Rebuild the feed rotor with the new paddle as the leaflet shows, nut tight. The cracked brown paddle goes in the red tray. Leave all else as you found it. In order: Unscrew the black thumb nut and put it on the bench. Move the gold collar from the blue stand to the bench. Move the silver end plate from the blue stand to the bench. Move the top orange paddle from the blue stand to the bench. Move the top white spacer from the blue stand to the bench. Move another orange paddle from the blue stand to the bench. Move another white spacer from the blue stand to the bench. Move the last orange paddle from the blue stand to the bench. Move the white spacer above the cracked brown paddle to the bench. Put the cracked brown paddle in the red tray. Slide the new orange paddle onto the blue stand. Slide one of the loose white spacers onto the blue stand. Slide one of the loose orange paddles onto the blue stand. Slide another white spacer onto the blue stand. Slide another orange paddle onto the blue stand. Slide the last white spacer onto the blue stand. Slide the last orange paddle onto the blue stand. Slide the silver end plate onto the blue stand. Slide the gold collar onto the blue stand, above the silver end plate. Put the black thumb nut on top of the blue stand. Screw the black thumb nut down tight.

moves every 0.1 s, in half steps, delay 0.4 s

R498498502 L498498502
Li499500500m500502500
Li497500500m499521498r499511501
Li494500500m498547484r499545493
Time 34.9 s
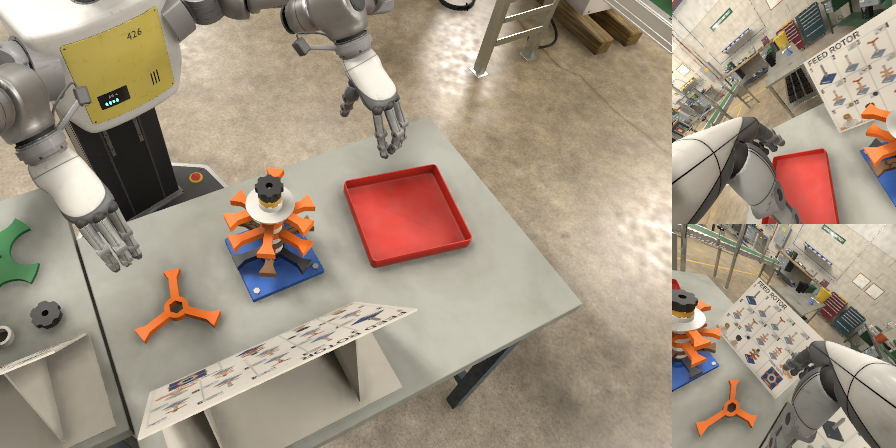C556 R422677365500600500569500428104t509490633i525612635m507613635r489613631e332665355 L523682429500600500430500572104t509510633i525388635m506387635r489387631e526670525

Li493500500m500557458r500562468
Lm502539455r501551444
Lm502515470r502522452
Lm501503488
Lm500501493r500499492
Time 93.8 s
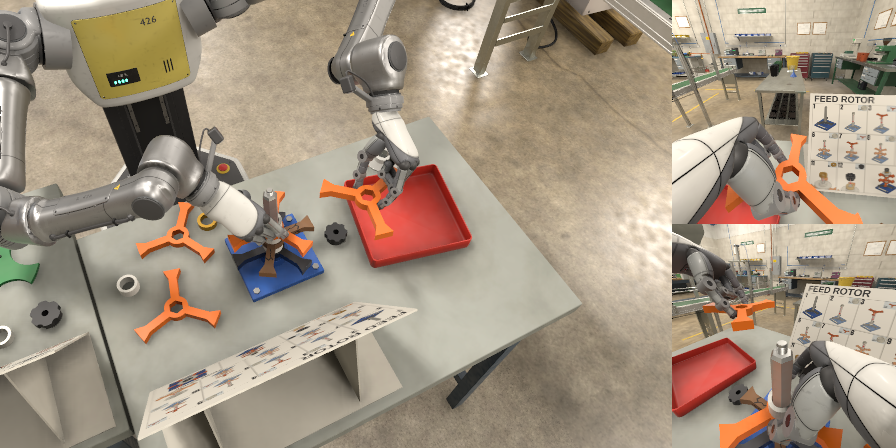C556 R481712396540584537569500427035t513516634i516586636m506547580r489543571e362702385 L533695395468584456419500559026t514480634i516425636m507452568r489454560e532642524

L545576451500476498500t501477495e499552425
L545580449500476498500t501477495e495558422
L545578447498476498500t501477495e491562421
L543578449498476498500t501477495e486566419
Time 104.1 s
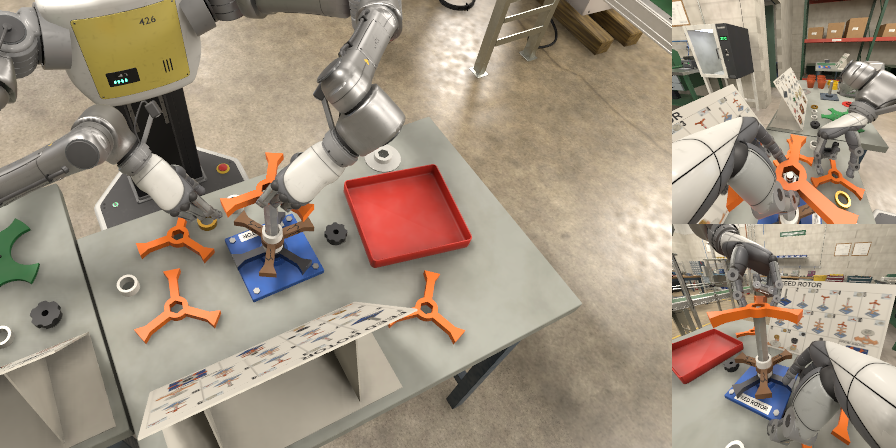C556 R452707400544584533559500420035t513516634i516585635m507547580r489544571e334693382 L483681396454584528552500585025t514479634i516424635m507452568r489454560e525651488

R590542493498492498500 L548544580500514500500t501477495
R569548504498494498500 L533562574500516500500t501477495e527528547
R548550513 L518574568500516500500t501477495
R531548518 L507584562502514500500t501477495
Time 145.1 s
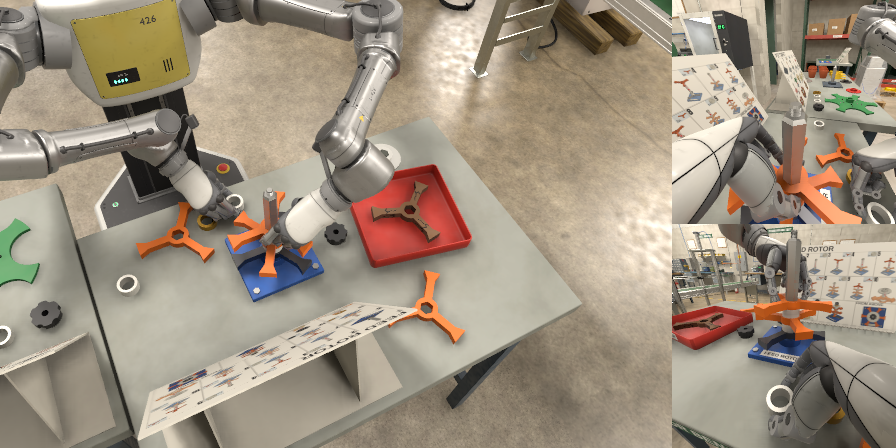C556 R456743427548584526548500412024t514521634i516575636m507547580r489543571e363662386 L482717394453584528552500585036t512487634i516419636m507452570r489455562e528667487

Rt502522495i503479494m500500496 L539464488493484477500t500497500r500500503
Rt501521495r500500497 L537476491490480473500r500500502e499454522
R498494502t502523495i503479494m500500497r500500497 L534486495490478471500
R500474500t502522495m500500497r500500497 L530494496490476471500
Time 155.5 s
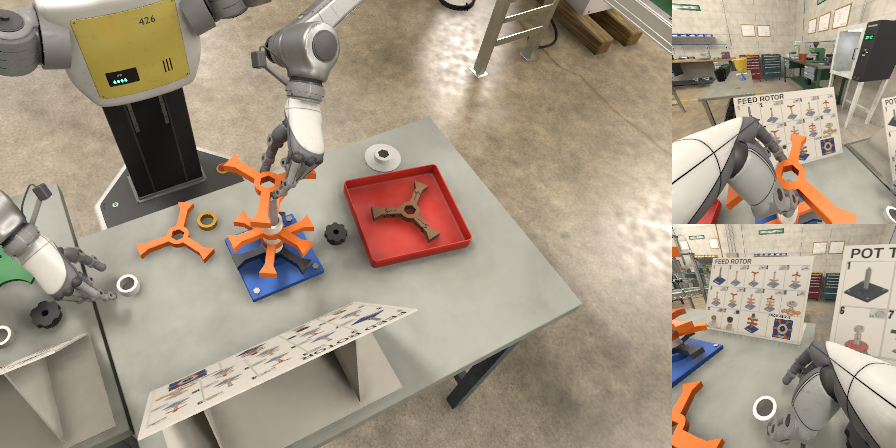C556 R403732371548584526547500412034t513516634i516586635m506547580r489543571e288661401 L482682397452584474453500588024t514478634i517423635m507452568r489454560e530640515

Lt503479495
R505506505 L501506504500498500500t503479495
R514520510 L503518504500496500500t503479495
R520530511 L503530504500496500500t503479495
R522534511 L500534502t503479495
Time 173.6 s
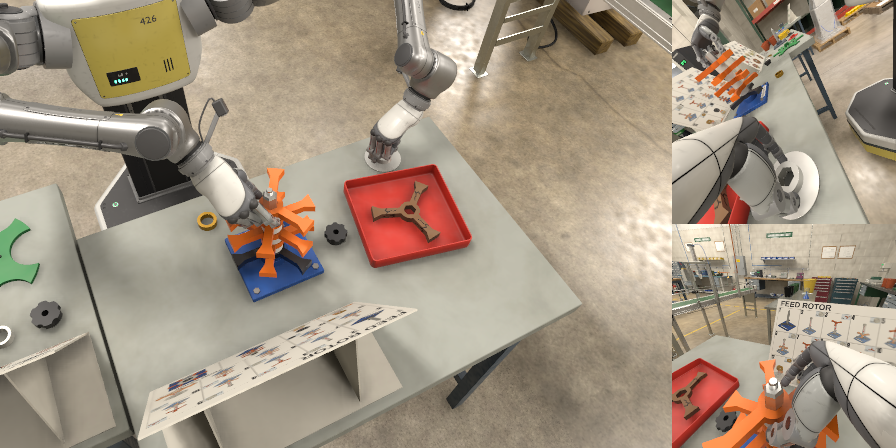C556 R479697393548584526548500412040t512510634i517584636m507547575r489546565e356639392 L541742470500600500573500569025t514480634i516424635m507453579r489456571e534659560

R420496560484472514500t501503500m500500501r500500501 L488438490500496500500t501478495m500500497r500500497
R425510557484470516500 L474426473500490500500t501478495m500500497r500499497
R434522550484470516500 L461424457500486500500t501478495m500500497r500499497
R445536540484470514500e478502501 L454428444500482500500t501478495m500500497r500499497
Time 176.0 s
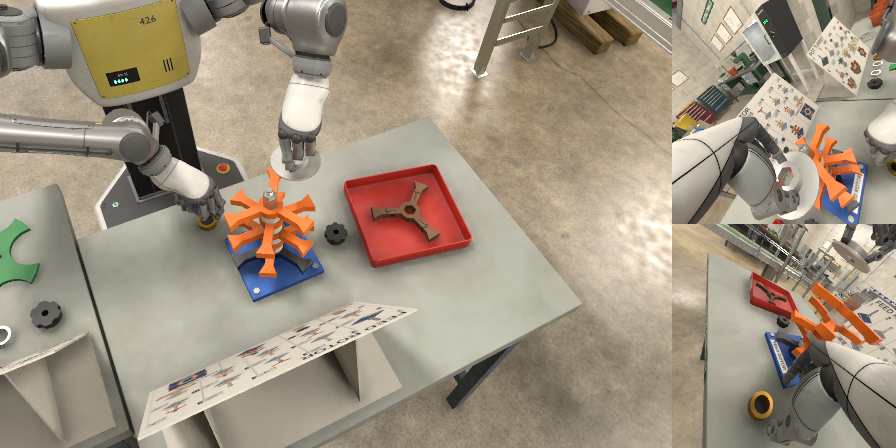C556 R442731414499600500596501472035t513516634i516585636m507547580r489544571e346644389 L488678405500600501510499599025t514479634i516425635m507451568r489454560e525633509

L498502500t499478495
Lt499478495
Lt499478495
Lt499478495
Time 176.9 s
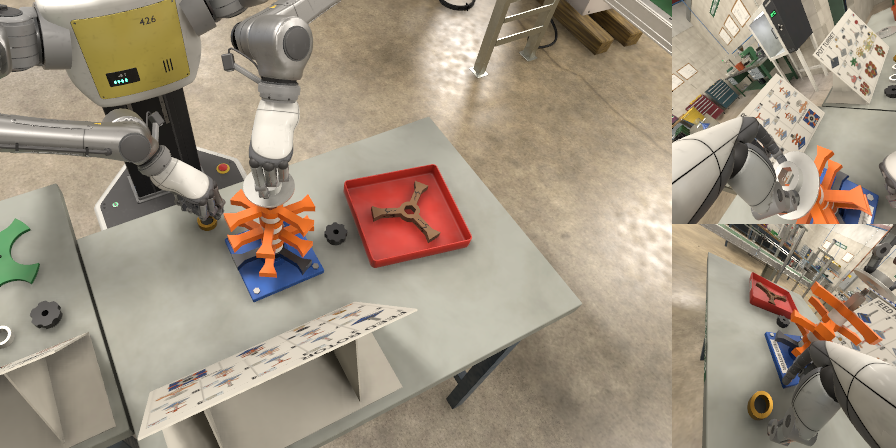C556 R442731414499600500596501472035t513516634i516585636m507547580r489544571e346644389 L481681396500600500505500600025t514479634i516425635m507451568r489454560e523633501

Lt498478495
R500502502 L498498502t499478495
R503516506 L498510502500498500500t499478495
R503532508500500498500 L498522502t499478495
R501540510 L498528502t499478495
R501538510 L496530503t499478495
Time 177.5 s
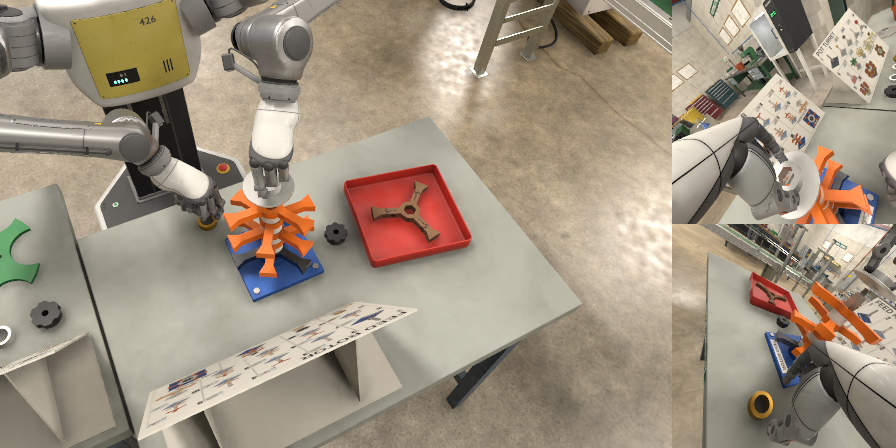C556 R442731414499600500596501472035t513516634i516585636m507547580r489544571e346644389 L481681396500600500505500600024t514479634i518425635m507451568r489454560e523633501

R501534510 L496532503t499478495
R499526508 L498530502t499478495
R499516506 L496526503t499478495
R498504502 L496522503t499479495
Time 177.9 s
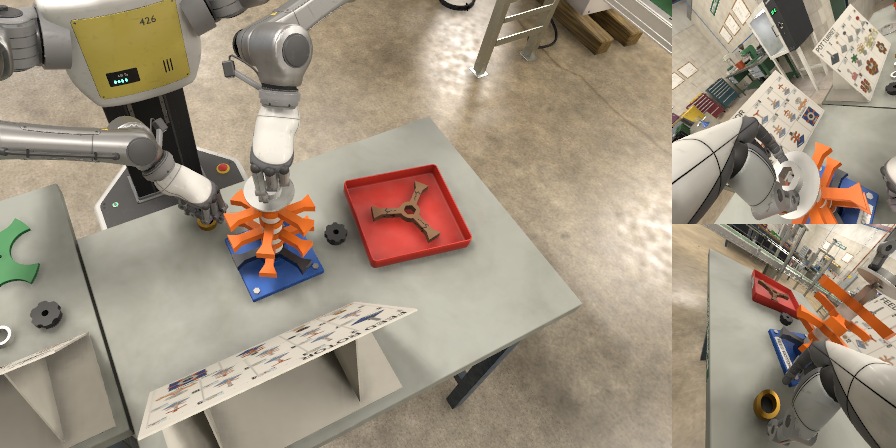C556 R443738415500600500596500472035t513516634i516585636m507547580r489544571e350649388 L481686396500600500504500600024t514479634i518425635m507451568r489454560e524636501

L496512503t499479495
Lt499479495
Lt499479495
Lt499479495
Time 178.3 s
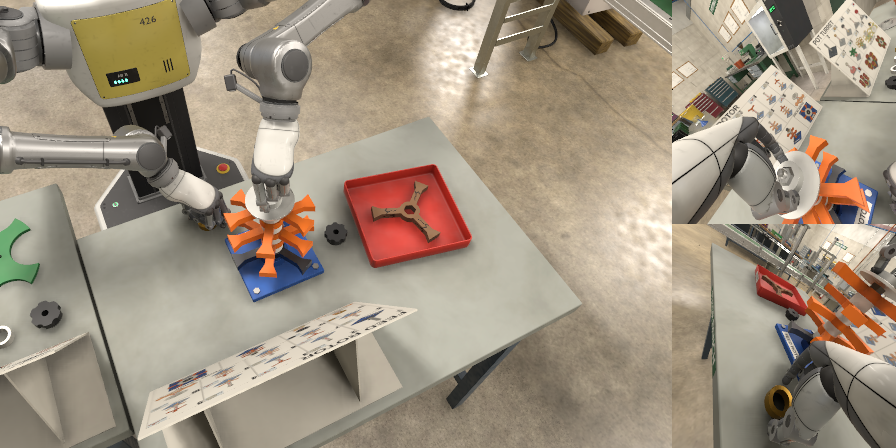C556 R444743417500600500596500472035t513516634i516585636m507547580r489544571e352652387 L481693396500600500504500600024t514478634i517425635m507451568r489454560e525639500

Ri500498500 Lt499484497i501516496
R498500502t500503500i500495500 Lt499495499i500506499
Ri500495500 L498496500t500501500i501500500
Rt501503500i500494500 Li501500500
R498500500t501503500i500494500 Li500499500
Rt501503500i500494500 Lt500500499i500499500
Rt501503500i500494499 L498498502t500502500i500497500
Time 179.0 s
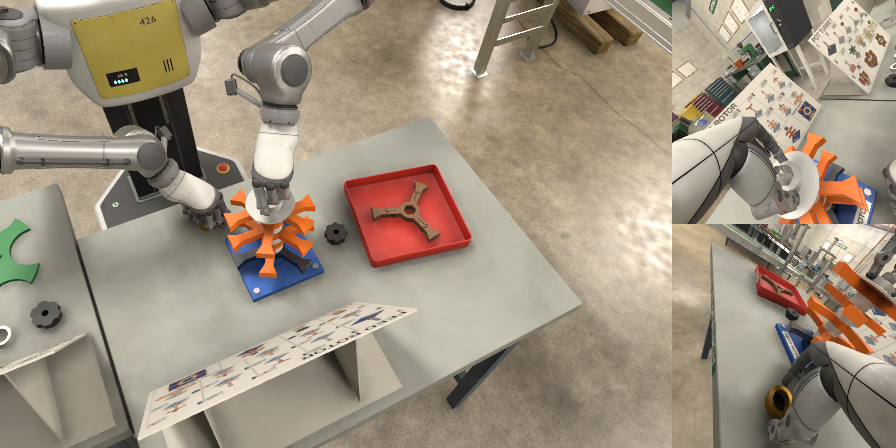C556 R444743416500600500596500472032t513517634i516582636m507547580r489544571e352652387 L481694396500600500504500600026t514479634i517424635m507451568r489454560e525639500

Rt501504500i500493499 Lt499506500i500492500m500501504r500501503
Rt500503500i500495499 L498494502t498508501i499490500m500502507r500502506
Rt501512498i502488497m500500497r500500497 L504476501t499505500m500502508r500503507e494486501
Rt501520496i503480495 L512458502t500501500m500500507r500501506
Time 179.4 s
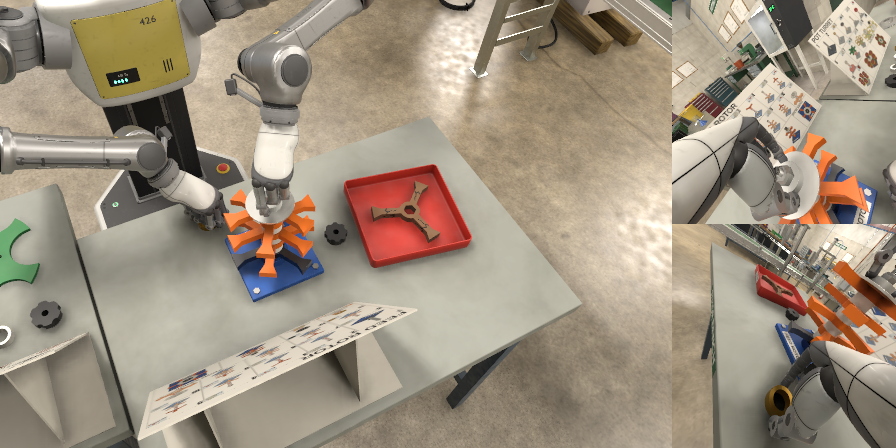C556 R444743416500600500596500472025t514520634i516576636m507547580r489544571e352652387 L481694396500600500504500600029t513481633i518421636m507451568r489454560e525639500

Rt502522495i503479494m500500496r500500497 L534458511500502498500m499500505r500500505
Rt502522495i503478494m500500497r500500497 L558474524500506498500
Rt502522495m500500497r500500497 L577498531500506500500m500500502r500500502
R498494502t501521495m500500497r500500497 L582524535500508500500
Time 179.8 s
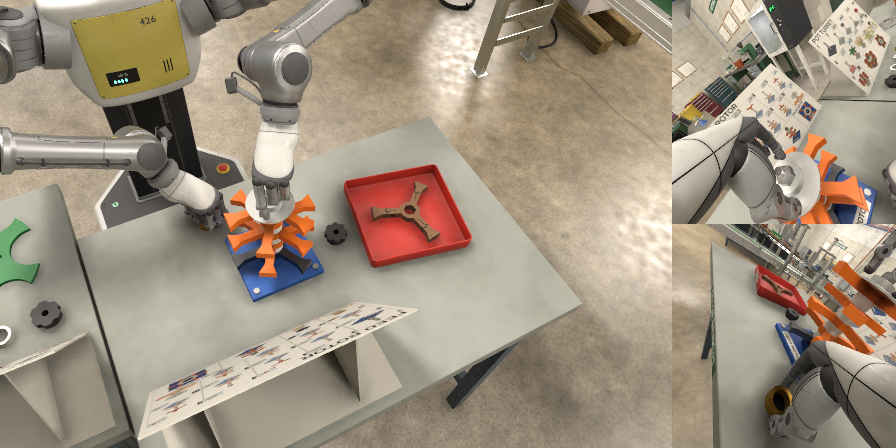C556 R444743416500600500596500472023t514522634i517574635m507547578r489544569e352652387 L482689396500600500504500600039t512488634i517412636m507453577r489457568e524636501

R498472502t501522495m500500497r500501497 L580540535500508500500e525530545
R500444500500502500500t502522495m500500497r500501497 L574548534500508500500e520526542
R504418499500504500500t502522495m500500497r500501497 L561560530500510500500
R508402497500504500500t502522495m500500497e485442522 L550574523500510500500
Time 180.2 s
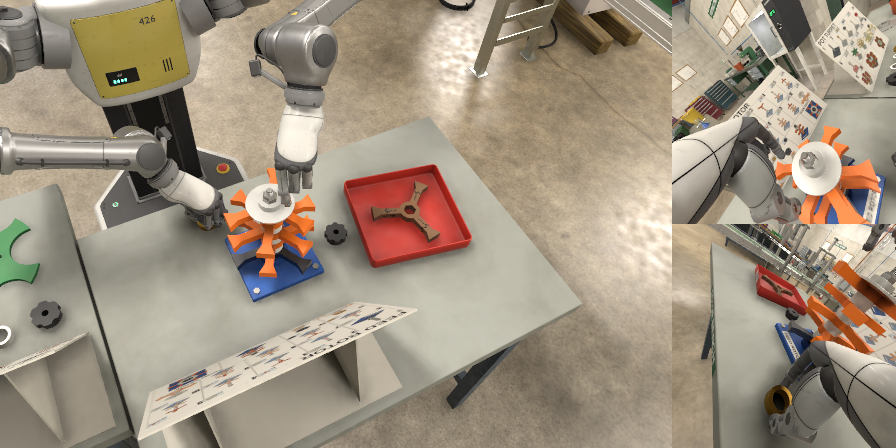C556 R444743416500600500596500472023t514522634i517574635m507547574r489544566e352652387 L495687401500600500508500600039t512487634i517412636m507453580r489456571e529640511

R511396494502506500500t502522495m500501498r500501498e485444524 L539584517500508500500
R515394494502508500500t502522495m500501498 L526590512500508500500
R515394492500510500500t502522495m500501499r500502499 L513592508500508498500
R515394492500510500500t502522495m500501499 L507588505500508498500
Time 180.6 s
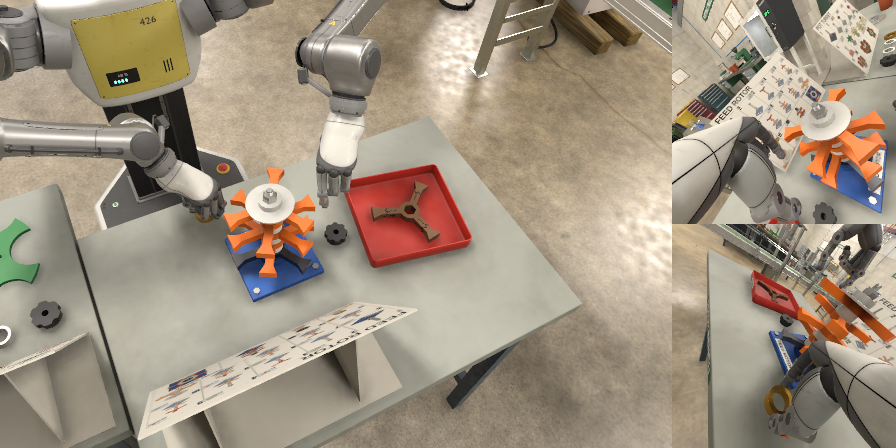C556 R444730416500600499595500470023t514522634i517574635m507547570r489545562e348641390 L510700407500600500516500599039t512487634i517412636m507453580r489457571e534647520

R519394489500510500500t502522495 L501570504500506500500
R526398486500510500500t502522495e511466523 L498548502500504500500
R538404480500510500500t502522495e527470522 L496524501
R551414474500512500500t502522495
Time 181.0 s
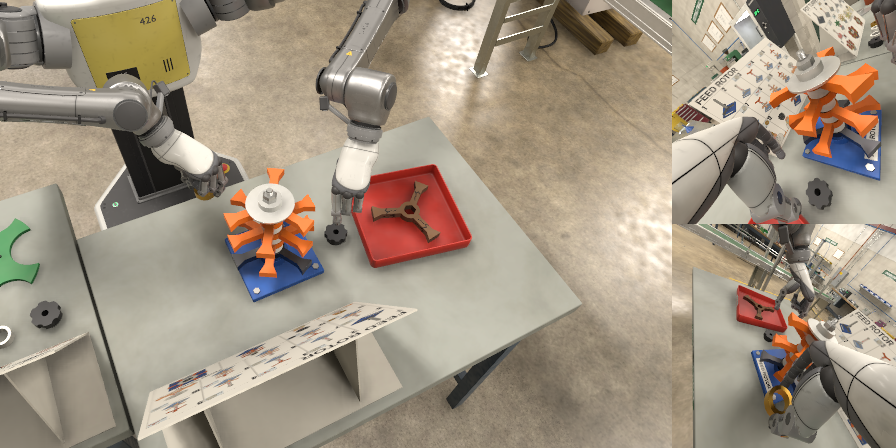C556 R448705414500600500593500463023t514522634i517574635m507548568r489547560e345631395 L516722410500600500522500597039t512487634i517412636m507453580r489457571e537655520

R568438466500512500500t502522495 L498498500
R581464458500512498500t502522495
R586488453498510498500t502522495
R582502454498508498500t502522495
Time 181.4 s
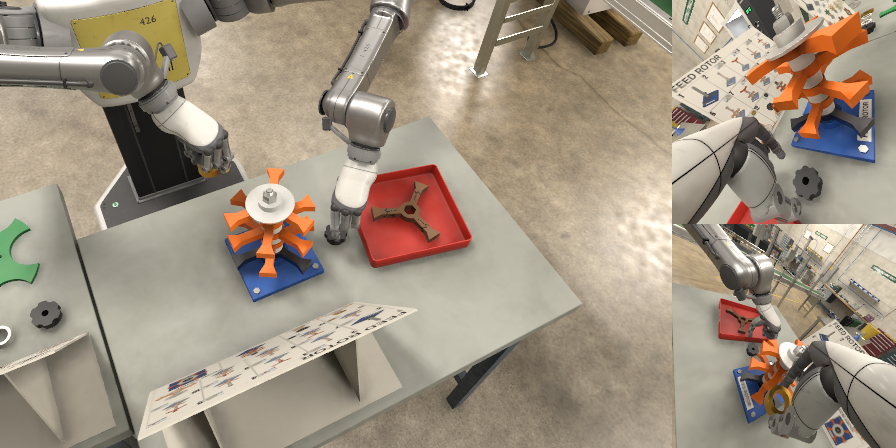C556 R455686410500600500590500456023t514522634i517574635m507549568r489547560e350625400 L516729410500600500524500597039t512487634i517412636m507453580r489457571e537658519

R566512464498506498500t503522495
R543516478t503522495
R519512489t503522495
Rt503522495
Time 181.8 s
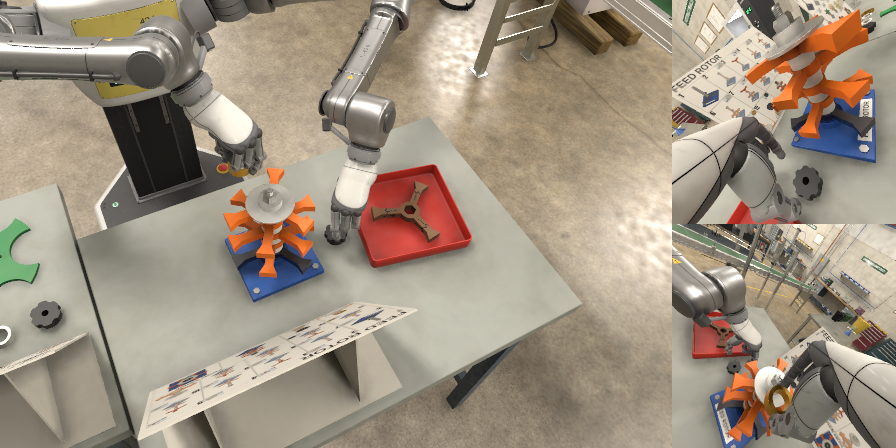C556 R473680401499600501586501449023t514522634i517574635m507549568r489547560e367627402 L516729410500600500524500597039t512487634i517412636m507453580r489457571e537658519

R496500501t503522495i502479494
hold
R498500500 L496502503500502500500
R500508498e506504499 L492516503500504500500
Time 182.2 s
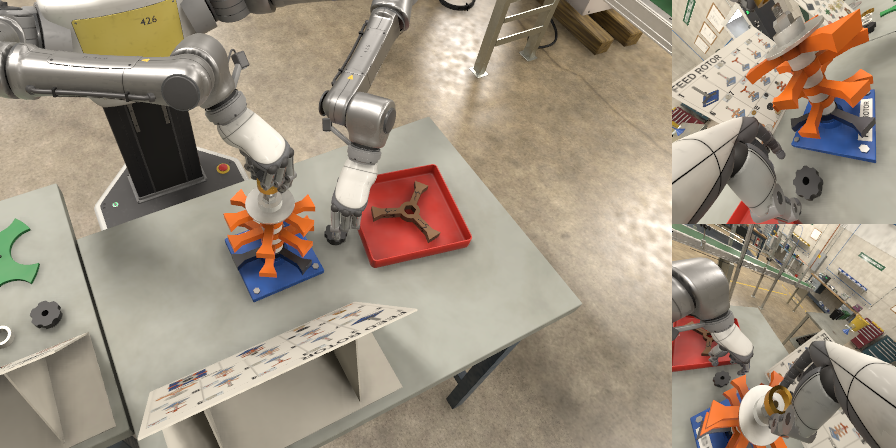C556 R482682397499600500585501448023t514522634i517574635m507549568r489547560e373630402 L516729410500600500524500597039t512487634i517412636m507453580r489457571e537658519

R499518496e508506499 L488530502500504500500
R500522498 L488540504500504500500
R498524500 L488540504e500512486
R496524501 L488534504e500510488
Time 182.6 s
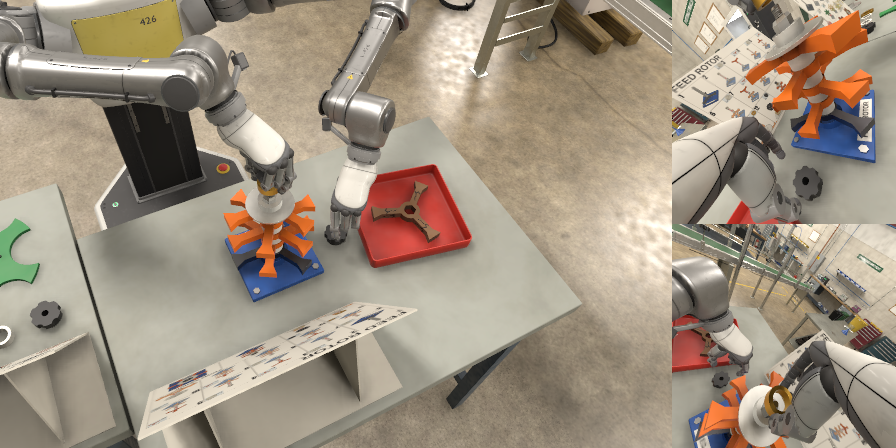C556 R482683396500600500585500448023t514522634i516574635m507549568r489547560e373630402 L516730410500600500526500597039t512487634i517412636m507453580r489457571e538659519

R496520501 L490526501
R498512500 L494516503
R498504502
hold
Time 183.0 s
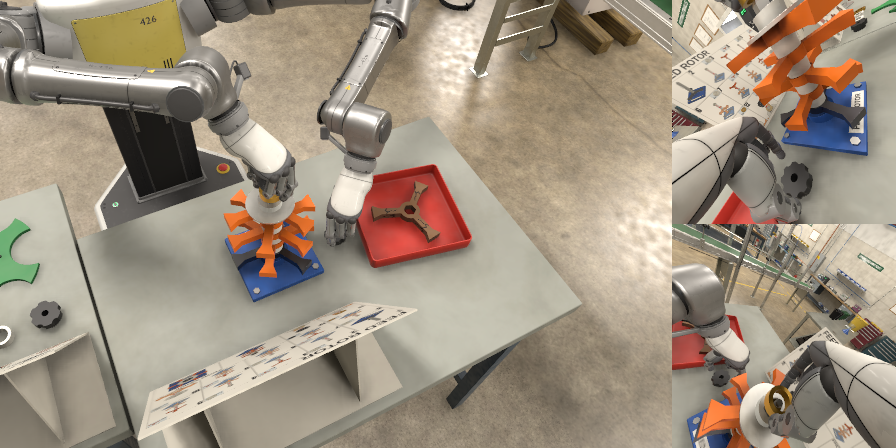C556 R482689396500600500585500448024t514521634i516573635m507549568r489547560e374631401 L514739410500600500527500596039t512487634i517412636m507453580r489457571e538661517

hold
R498498500t502517497i502485496 Li500502500
Rt501506499i501495499 L498500500t501497500i500505500
Rt500499500i500501500
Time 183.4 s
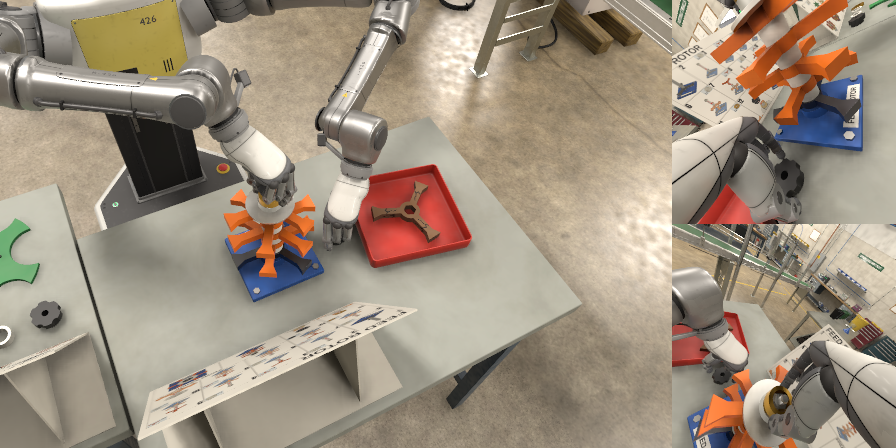C556 R482690396500600500585500448024t514521634i516573635m507549568r489547560e374632401 L513741411500600500527500596039t512487634i517412636m507453580r489457571e538663517

Li500505500
Ri500501500 Lt500498500i499505500
Rt500500499i500501500 Lt500498500i499505500
Rt500498500i500503500 Lt500497500i500505500
R496492501t499495500i500508500m500499504r500498503 Lt500497500i500506500
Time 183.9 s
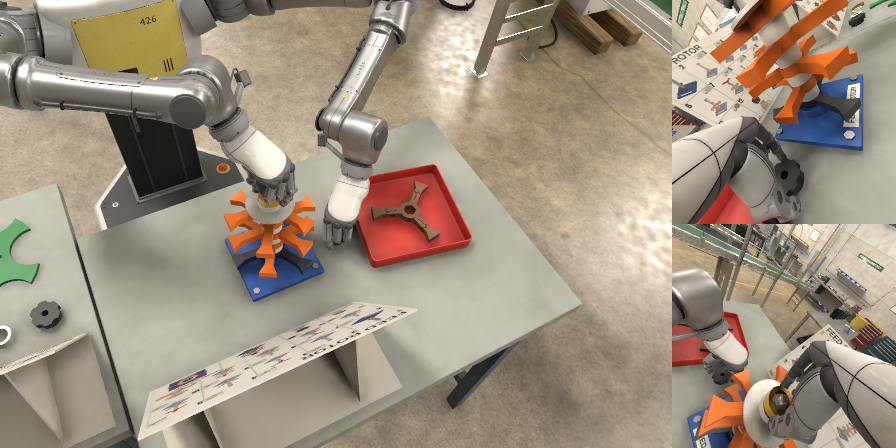C556 R482690396500600500585500448027t513519634i516575636m507549568r489547560e374632401 L513742410500600500527500596033t513484634i517418636m507453580r489457571e538663517

R491472495t499492500i500511500m500498507r500497507 Lt500500501i501502500
R482452490502502498500i500510500m500498508r500497507 Lt500492499i501509498m500500499r500500499
R455452482505506495500t500498500m500500507r500499506 Lt501483497i502516496m500500496r500500497
R423466473509512493500t500501500m500500505r500500504 Lt502477495i503521494
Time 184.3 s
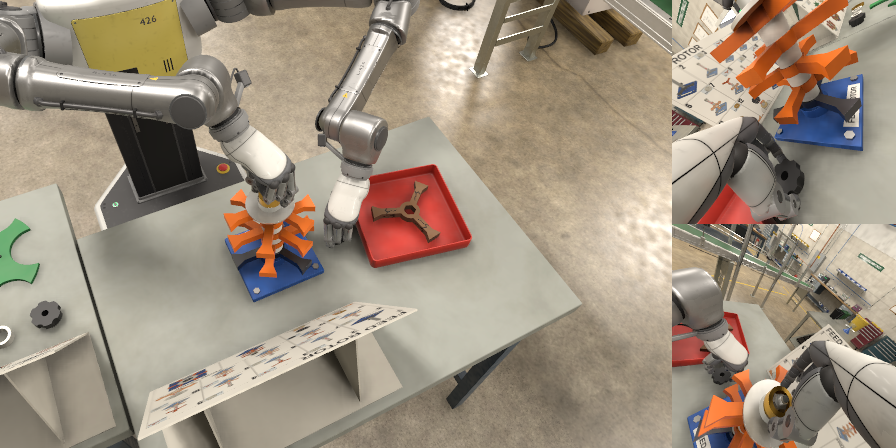C556 R482689396500600500585500448033t513515634i516581636m507548570r489546562e374632401 L513742410500600500527500596029t513483634i516422636m507453580r489457571e538663517

R401488470510516488500t500502500r500500503 Lt501478496m500500496r500500497
R393506471512518488500m500500502 L496492501t502477496i503522494m500500497r500500497
R391516471514518488500e386514482 L496470501500498500500t502478496i502522494m500500497r500500497
R393518473514518488500e387518490 L498446500500494500500t502477495m500500497r500500497
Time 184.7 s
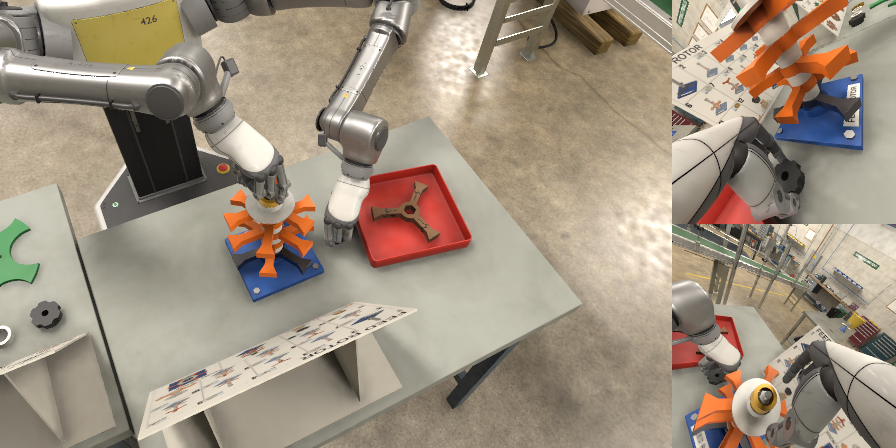C556 R471681391505600504582499442040t512512634i516589636m507547579r489544570e363629399 L513742411500600500527500596027t513481634i517423635m507453576r489456568e538663517

R391516473514518488500e386524494 L498428502500484500500t502477495m500500497r500499497
R389518472514518488500e387530500 L496422503500474500500t502477495m500500497r500499497
R389518472514518488500e388532508 L496428501500466498500t502477495m500500497
R391518473515518490500e391536516 L496442501500464498500t502478495m500499498r500499498
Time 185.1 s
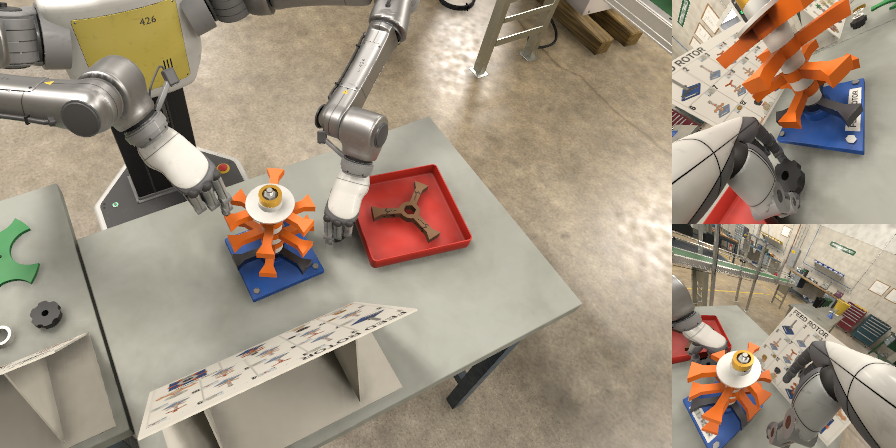C556 R449684385516598512573496432039t512513634i516589636m507547580r489544571e338631396 L513734410500600500524500597027t513481634i517423635m507453572r489456564e538660518

R393516473514516488500e394538523 L498446500500464500500t502478495m500499498
R397516472514516488500e401536528 L498448502500464500500t502478495m500499499r500499499
R416514478511514492500 L498448500500464500500t502477495m500499499r499499499
R439510486509510495500 L498450500500464500500t502477495
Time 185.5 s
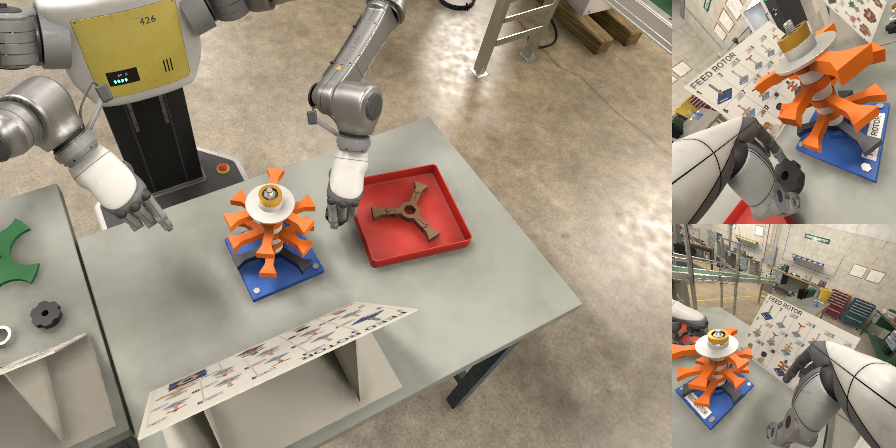C556 R429688380526595518564497423039t512513634i516589636m507547580r489544571e312638398 L513721410500600499502501600027t513481634i517423635m507453569r489455562e537654521

R471504494 L498452500502464500500t502477495
R492500499502502500500 L494452499502466500500t502478495
L492452497500466500500t503477495
L488454498500464498500t503477495
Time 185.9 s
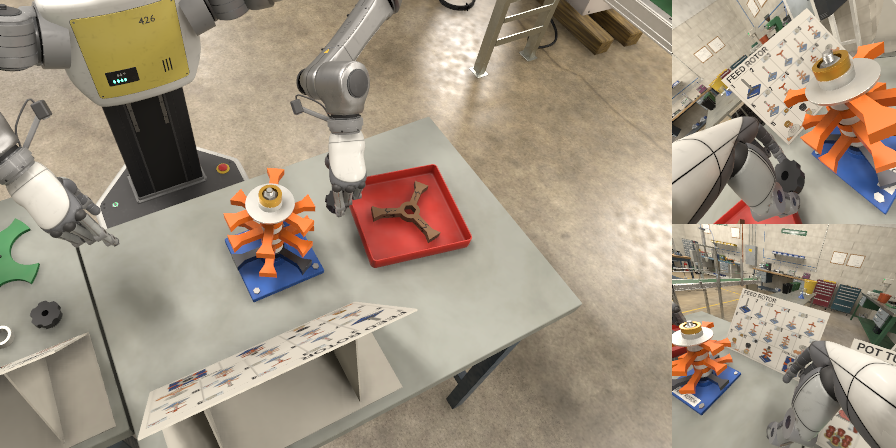C556 R411691375535591523555499417039t512513634i516589636m507547580r489544571e294644404 L513710410500600499475501597028t513481634i517423635m507451568r489454560e535650520

L483458496500464498500t503478496
L481460493502464500500
L478462491502464500500e473468455
L475462492500464498500
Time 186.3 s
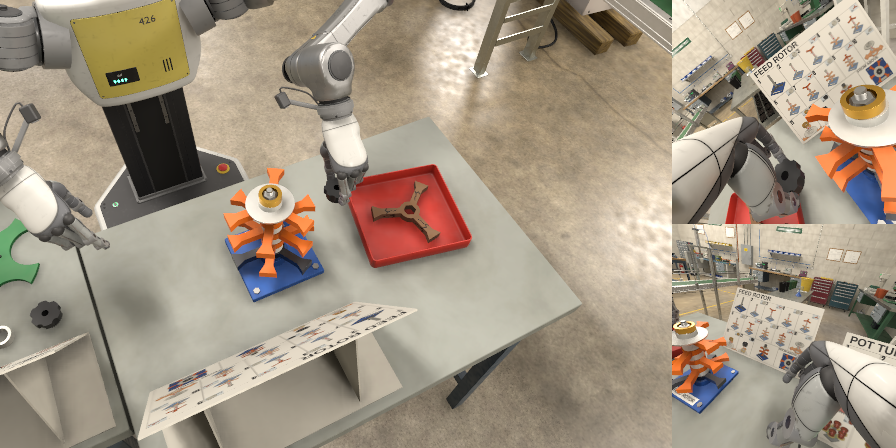C556 R410691375535591523555500416039t512513634i516589636m507547580r489544571e293644404 L511699410500600499447501585028t513481634i517423635m507451568r488454560e533645516

L470464490500464498500
L468468488502466500500
L466472487502466500500
L463472485502464500500
